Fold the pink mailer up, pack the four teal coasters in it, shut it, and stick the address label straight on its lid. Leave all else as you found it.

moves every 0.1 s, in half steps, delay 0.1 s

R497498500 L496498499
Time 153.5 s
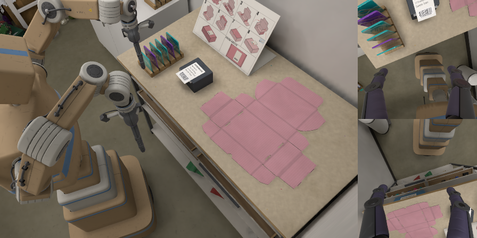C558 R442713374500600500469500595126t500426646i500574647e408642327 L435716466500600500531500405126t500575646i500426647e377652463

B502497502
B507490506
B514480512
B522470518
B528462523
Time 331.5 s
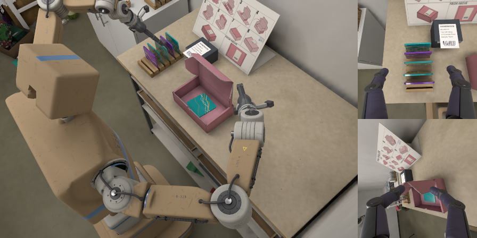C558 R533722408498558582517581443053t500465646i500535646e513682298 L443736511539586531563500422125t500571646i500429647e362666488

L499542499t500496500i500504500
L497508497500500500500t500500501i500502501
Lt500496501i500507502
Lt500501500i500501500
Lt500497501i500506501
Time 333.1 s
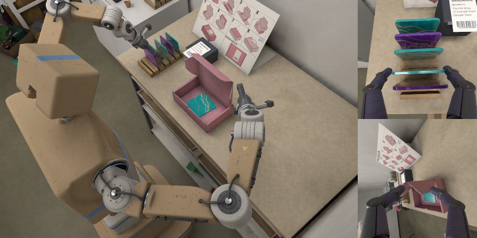C558 R533722409498558582517581443053t500465646i500535646e513682298 L441757510539587531563500422112t500565646i500436647e362677491

hold
hold
Lt500494500i500504500
hold
Li500504500
Lt500498500i500504500
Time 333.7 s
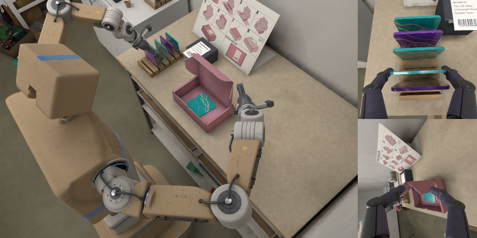C558 R533722408498558582517581443053t500465646i500535646e513682298 L441758510539587531563500422104t500560646i500439647e362678492

Li500504500
Lt500498500i500504500
Lt500497500i500499500
Lt500498501i500504501
Lt500495501i500511501
Lt500493501i500517501
L499478499t500492501i500515501
L499446499t500490500i500515500
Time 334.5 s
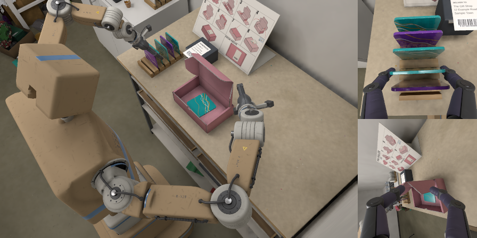C558 R533722409498558582517581443053t500465646i500535646e513682298 L441758510539587531563500422097t500558647i500444647e362678492

L499418499i500514500e498456487
L497408497
L499408499t500490501
L499410499
L499428499
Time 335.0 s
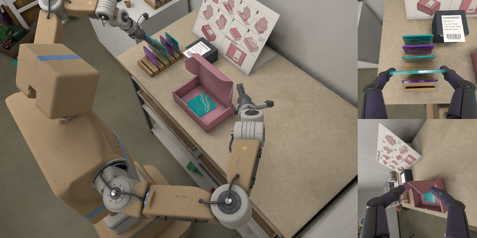C558 R533722408498558582517581443053t500465646i500535646e513682298 L441740510539587531563500422097t500557646i500444647e360669489

L500464497
L499488499
hold
hold
hold
hold
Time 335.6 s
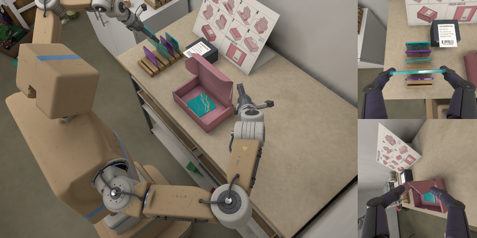C558 R533722409498558582517581443053t500465646i500535646e513682298 L441731510539587531563500422097t500557646i500444647e360665487

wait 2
R496496499 L519498461500502500500
L541498421500506500500
L551498401500508503500
R500498497 L551498398499510501500e568476472
L551500401499510501500
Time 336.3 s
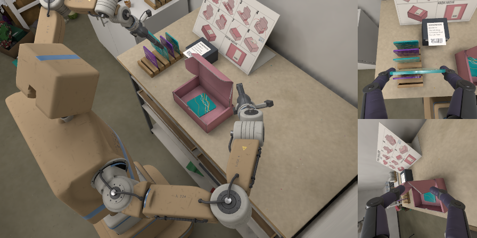C558 R533722409498558582517581443053t500465646i500535646e513682298 L448731498539587530560501420097t500557646i500444647e368662485

L550500402499508501500
L550500405499506501500
L553502405
L554502406
L554502406497502500500
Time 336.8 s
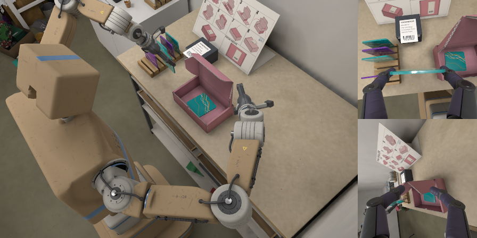C558 R533722409498558582517581443053t500465646i500535646e513682298 L462732473539588527555501417097t500557646i500444647e387657475

L553504405
L550508408
L550512408e567504423
L547520408500500500500e560500412
L541538416e557514419
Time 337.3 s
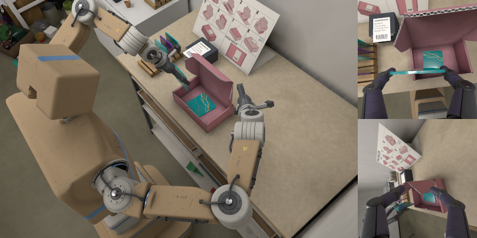C558 R533722408498558582517581443053t500465646i500535646e513682298 L477734448539588526555500416097t500557646i500444647e406657457

L530560430e552536439
L516584458e544560475
L505594486
L503574503
L509542511
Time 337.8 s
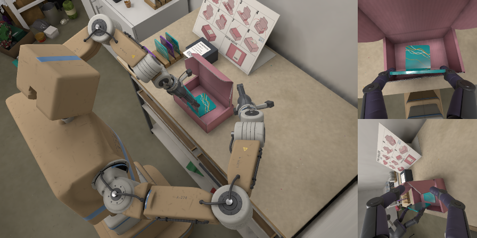C558 R533722408498558582517581443053t500465646i500535646e513682298 L485752433538588526555501417097t500557646i500444647e419667445

L521518516
L531512522
L534514525
L532520524
L528528520
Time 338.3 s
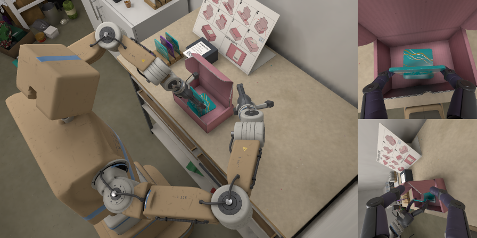C558 R533722408498558582517581444053t500465646i500535646e513682298 L491759438539588526555501417097t500557646i500444646e422674444

L525534517e514552496
L519536515e510558504
L515540516
L509540511
L504540504t500493501i500511501e507544495
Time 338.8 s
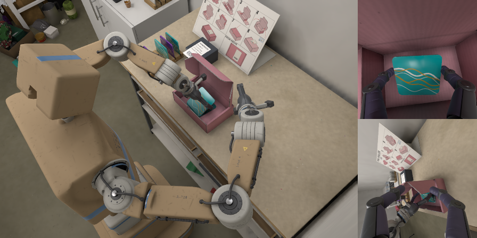C558 R533722408498558582517581444053t500465646i500535646e513682298 L498769443539589526555501417097t500557646i500444646e425685443

L501524501t500498500i500504500
Lt500501500i500499500
L496496502t500503500i500497500
Lt500505500i500495500
Lt500506500i500493500
